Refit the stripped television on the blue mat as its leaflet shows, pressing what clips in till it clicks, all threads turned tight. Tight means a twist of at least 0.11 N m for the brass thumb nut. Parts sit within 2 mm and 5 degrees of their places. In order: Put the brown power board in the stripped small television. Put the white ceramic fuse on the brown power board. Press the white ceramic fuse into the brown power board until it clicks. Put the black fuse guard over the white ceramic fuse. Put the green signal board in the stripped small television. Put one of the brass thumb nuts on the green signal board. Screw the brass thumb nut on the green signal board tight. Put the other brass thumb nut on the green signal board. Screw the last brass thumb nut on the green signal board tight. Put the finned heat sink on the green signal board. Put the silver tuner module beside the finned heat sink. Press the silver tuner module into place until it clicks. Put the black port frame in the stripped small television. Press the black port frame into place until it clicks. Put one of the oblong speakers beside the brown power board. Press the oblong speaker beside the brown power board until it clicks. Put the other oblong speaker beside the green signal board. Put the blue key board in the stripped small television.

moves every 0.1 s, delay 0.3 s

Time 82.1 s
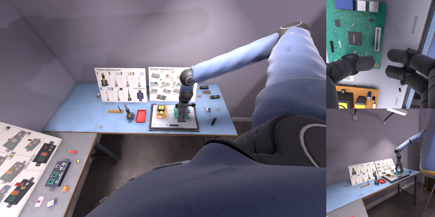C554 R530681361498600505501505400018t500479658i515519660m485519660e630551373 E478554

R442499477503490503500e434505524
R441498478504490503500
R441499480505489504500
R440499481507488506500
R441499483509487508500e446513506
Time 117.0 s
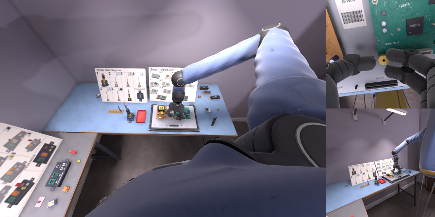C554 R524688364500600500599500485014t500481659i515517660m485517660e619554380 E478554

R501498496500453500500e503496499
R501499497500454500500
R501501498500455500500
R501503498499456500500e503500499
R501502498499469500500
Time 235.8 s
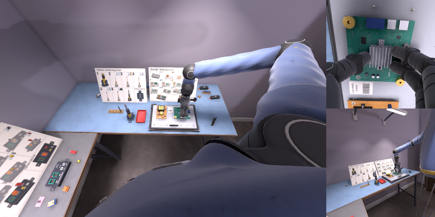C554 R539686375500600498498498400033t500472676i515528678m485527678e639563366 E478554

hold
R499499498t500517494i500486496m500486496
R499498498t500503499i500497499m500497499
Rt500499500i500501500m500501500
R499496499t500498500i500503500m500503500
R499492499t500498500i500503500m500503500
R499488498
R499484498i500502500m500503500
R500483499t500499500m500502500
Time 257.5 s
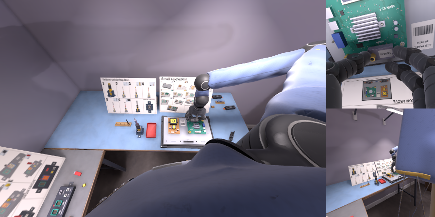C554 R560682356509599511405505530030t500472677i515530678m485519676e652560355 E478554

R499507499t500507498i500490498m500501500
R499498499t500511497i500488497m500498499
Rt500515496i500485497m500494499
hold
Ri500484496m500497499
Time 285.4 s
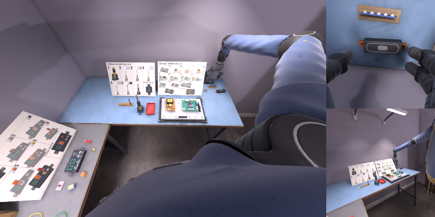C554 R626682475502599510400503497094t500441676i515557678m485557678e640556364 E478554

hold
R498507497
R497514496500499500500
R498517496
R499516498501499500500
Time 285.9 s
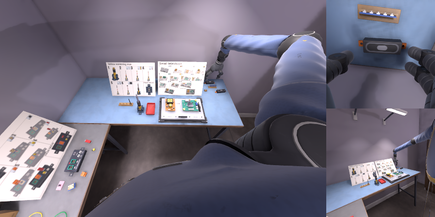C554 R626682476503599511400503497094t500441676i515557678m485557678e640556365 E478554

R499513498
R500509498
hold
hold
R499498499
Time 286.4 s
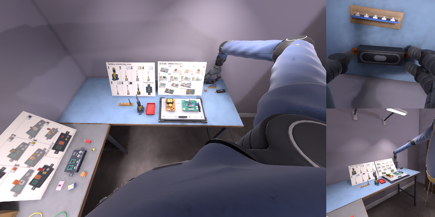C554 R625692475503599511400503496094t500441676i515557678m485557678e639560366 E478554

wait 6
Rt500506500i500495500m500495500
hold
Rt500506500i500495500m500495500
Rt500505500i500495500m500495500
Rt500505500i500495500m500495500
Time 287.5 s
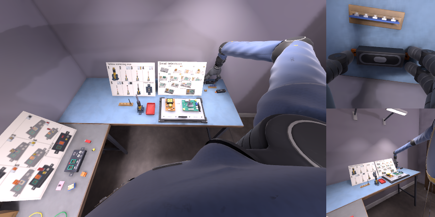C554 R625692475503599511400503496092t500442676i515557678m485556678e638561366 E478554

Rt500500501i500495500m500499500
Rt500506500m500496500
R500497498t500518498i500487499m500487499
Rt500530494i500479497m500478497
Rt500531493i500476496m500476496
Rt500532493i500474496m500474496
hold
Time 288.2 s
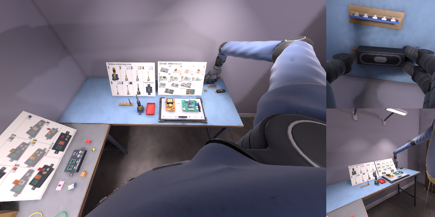C554 R625692475503599511400503496080t500449677i515551678m485551678e639561366 E478554

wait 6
R499495499
R499490499
R500483497
R503478493
R505473485
R505468474
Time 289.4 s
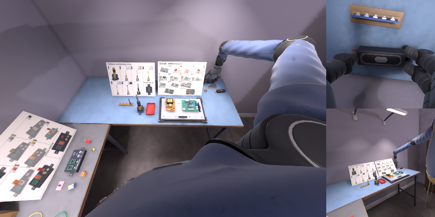C554 R625690475503599511400503496078t500450676i515550678m485550678e639560365 E478554

R505468461e530485474
R502473448499501500500
R500480440
R499488437
R497493437
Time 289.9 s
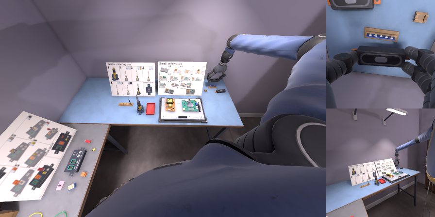C554 R627675461503599512400504496078t500450676i515550678m485550678e652554354 E478554

R496496436
R494498436499501500500
R491499436
R488499436
R484499437498501501500
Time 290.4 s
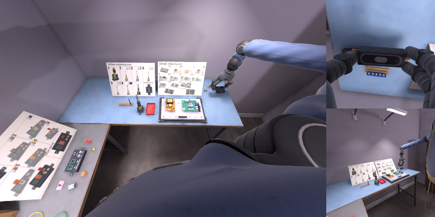C554 R626671427504599512400504497078t500450676i515550678m485550678e672553328 E478554

R477499440e511504472
R470500444e507505479
R462500449499501500500e504503491
R455499455
R448499463
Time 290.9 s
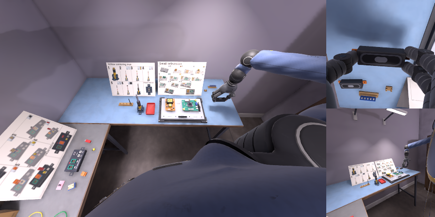C554 R617670394504599512400504499078t500450676i515550678m485550678e682554308 E478554

R443499471498501501500
R439500478
R438500483499501500500
R439499489e464498560
R440498492e460496559
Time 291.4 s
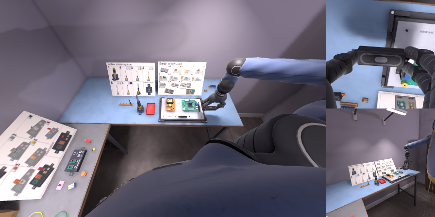C554 R589670374504599511400504501078t500450676i515550678m485550678e679554316 E478554

R441498494e458498556
R443499495e454501552
R443499497500501501500e449499549
R442499497
R442501497
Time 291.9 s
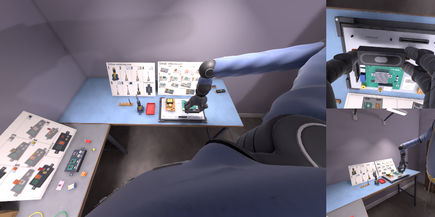C554 R556671369504599511400504501078t500450676i515550678m485550678e657553350 E478554

R444504496
R447507495500500500500e444504534
R458512495e451496527
R471516496e462489519
R486517497e478489510
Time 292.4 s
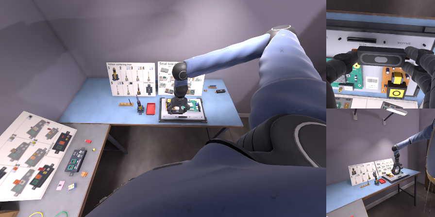C554 R525673367504599511400504503078t500450676i515550678m485550678e624555377 E478554

R496515499e494497504
R500509499e504504499
Re507504498
hold
hold
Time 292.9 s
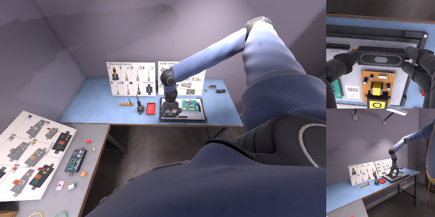C554 R515682367504599511400504503078t500450676i515550678m485550678e603551387 E478554

hold
hold
R500499498
hold
R500499499
hold
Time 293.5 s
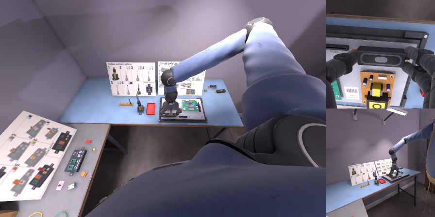C554 R515682367504599511400504503078t500450676i515550678m485550678e604551387 E478554

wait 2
R499501499500500501500
R500503499499500502500
R500504499499500502500
R500504498
R499504498
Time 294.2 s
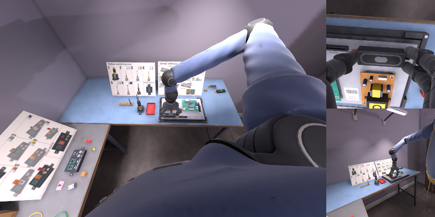C554 R515683367503599511400503503078t500450676i515550678m485550678e605552387 E478554

R499505498
R500505498
R500505498
R500507498
R500508498
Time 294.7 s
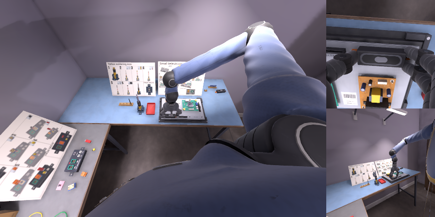C554 R515686367502599510400502502078t500451676i515551678m485550678e606554386 E478554

R500509498
R500499499500500501500
hold
hold
hold
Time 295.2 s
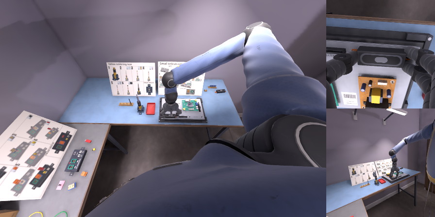C554 R515686368503599510400503502078t500451676i515551678m485551678e605555387 E478554

hold
hold
R500499497500500501500t500519497i500484498m500484498
Rt500503500i500497500m500497500
Rt500499500i500501500m500501500
R499499498500500501500t500498500i500502500m500502500
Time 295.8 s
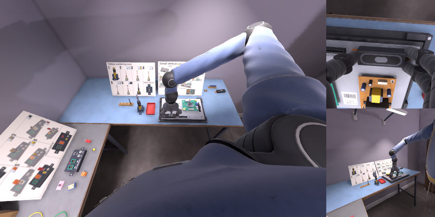C554 R515686367503599510400502502078t500451676i515551678m485550678e606555387 E478554

Rt500497500i500503500m500503500
R500497498t500493500i500506500m500506500
R500489498t500491501i500506500m500506500
R499480499i500503500m500503500
R499477499t500498501
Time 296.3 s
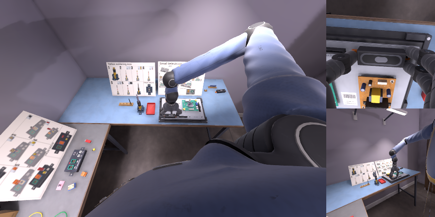C554 R515686367502599510400501502083t500448676i515554678m485553678e606555386 E478554

R503480500499500499500i500499500
R525488506494501493500
R544496511490501489500t500501500
R534501508493501492500e513494493
R512502502497500496500
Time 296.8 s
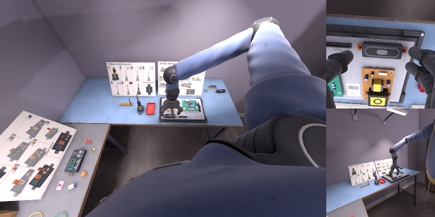C554 R516677367501600510400501502096t500440677i515558678m485558678e609550385 E478554

hold
hold
hold
hold
R501500499
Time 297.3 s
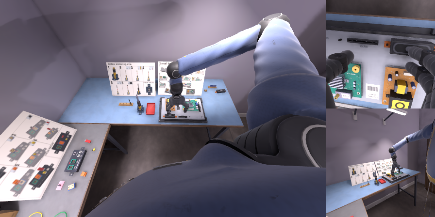C554 R528677370512599499401512502095t500441677i515558678m485558678e613547383 E478554

R500502499
R499503499
R499504499
R499504499
R499504499
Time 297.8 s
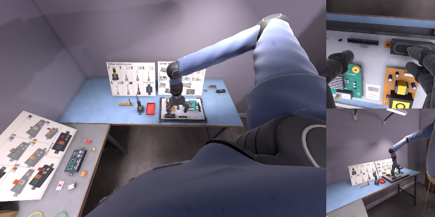C554 R529678370513599499401513502095t500441677i515558678m485558678e613548383 E478554

R500505499
R501507499
R501508499i500502501
R501510498i500503502
R501511498i500504502
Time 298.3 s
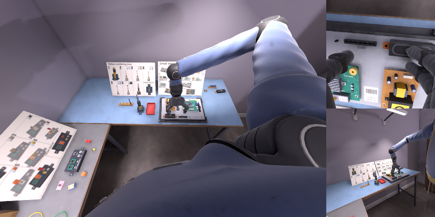C554 R528680370512599499401512502094t500441677i515556677m485558678e614549383 E478554

R499499499500500500500i500505502
R501498499500500497500i500506503
R501500498501500496500
Ri500502501
hold
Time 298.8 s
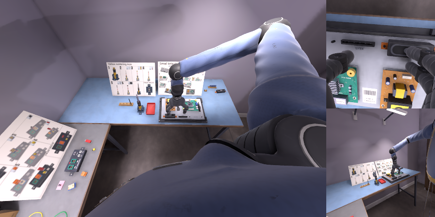C554 R528680371508600499400508502094t500441677i515556678m485558678e618550381 E478554

Ri500502500
hold
R501500498500500497500
R501497498
R500494498
R499490498i500499500e494488502
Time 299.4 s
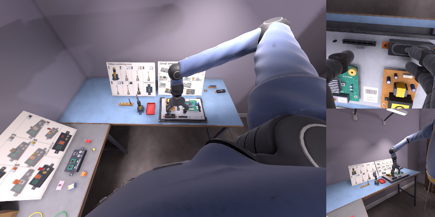C554 R528680370510600499400510502095t500441677i515558678m485558678e616550382 E478554

R499486499i500498500e493477502
R500482499e498479499
R500486499500500499500
R500494499
R499498499
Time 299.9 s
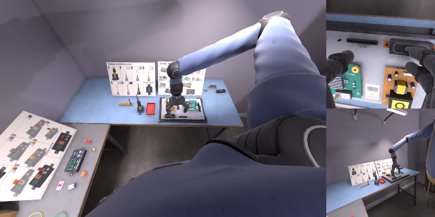C554 R528677370512599500401512502095t500441677i515559678m485558678e613544383 E478554

hold
hold
hold
R509490503502497500500t500504500i500496500m500495500
R520483508505495500500t500511500i500489500m500488500e526490486
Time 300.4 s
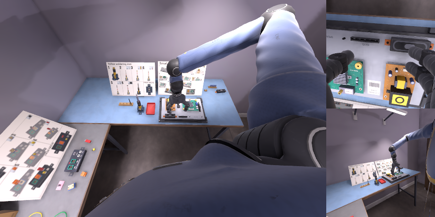C554 R528673370513599499401513502095t500441677i515558678m485558678e612540383 E478554

R528485513511493503500i500489500m500488500e539488477
R532490517517490505500t500510500i500488500m500488500e555494467
R535493518520488504500t500511500i500488500m500488500
R536496519522487501500t500511500i500488500m500488500
R536498520523487498500t500512500i500489500m500489500
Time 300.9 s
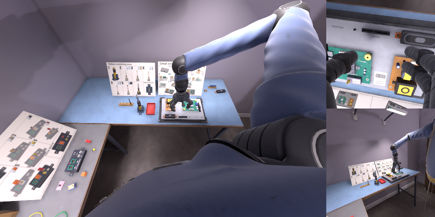C554 R536669374511599509401511496077t500450677i515550678m485549678e623537377 E478554

R540499522521485492500t500507499i500494499m500495499
R544500525518484487500t500502500i500497500m500498500
R543500525514484484500t500506499i500495499m500495499e540517459
R540499523511485483500t500515496i500488497m500488497e534512460
R537499523508486484500t500501500i500499500m500499500e534514454
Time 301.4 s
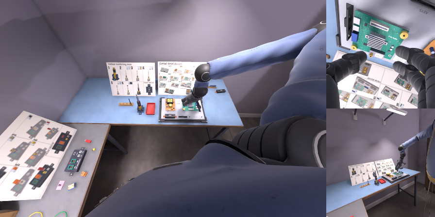C554 R556667387505588547405518476046t500465677i515534678m485533678e650544356 E478554

R537499523504486484500e535515452
R539498524502485483500t500492502
R541498525500485482500
R542498526499484481500
R544499528498483480500
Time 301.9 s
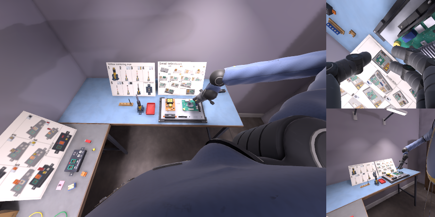C554 R579667402514577563425550456036t500470676i515529677m485529677e668552335 E478554

R548498531498483480500
R549498531498483480500
R550498531498484480500
R550498532493485483500
R549499531485486488500
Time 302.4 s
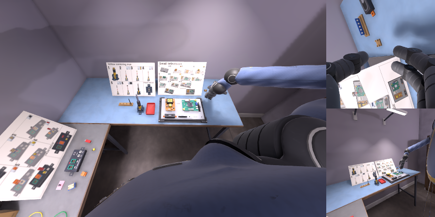C554 R604667418522572565465568436042t500467676i515531678m485531678e679556316 E478554

R542500528478488496500
R533502522473491503500
R527503517471493507500
R523507515472494509500
R520512514474495509500
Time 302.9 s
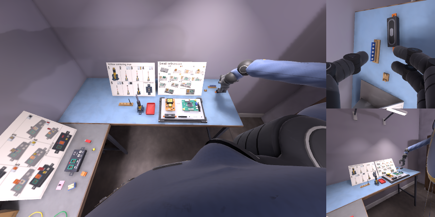C554 R631668435523581555503556417042t500467676i515531678m485531678e681556311 E478554

R517515513477495509500e465491557
R510520509484496507500e468496548
R504522504492498503500e477501533
R502514499497499500500
hold
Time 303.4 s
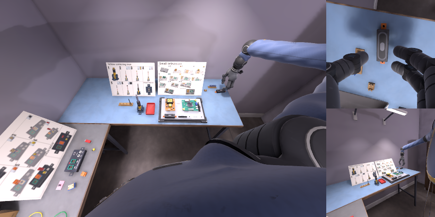C554 R644676442502599510510510401042t500467676i515531678m485531678e668551334 E478554

hold
hold
R499499499
hold
R499504498
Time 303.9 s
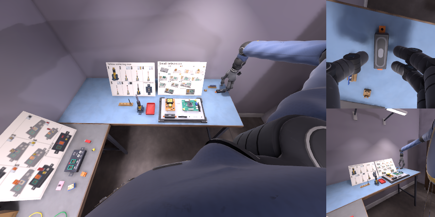C554 R645682443499600503512503401042t500467676i515531678m485531678e663551342 E478554

R498511496500499500500
R498516496500498500500
R499517498
R499515499
R499510499
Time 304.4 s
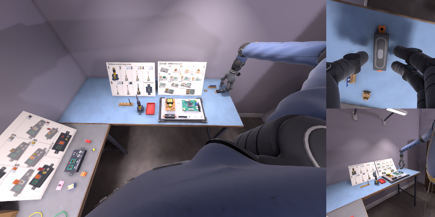C554 R645685443499600503512503401042t500467676i515531678m485531678e662552342 E478554

R500505498
R500501498
hold
hold
Rt500505500i500495500m500496500
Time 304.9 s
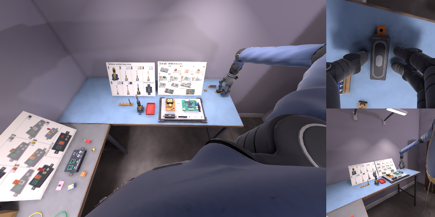C554 R645693442499600502514502401042t500467676i515531678m485531678e660554344 E478554

hold
Rm500496500
Rt500505500i500495500m500496500
Ri500495500m500496500
Rt500505500i500495500m500496500
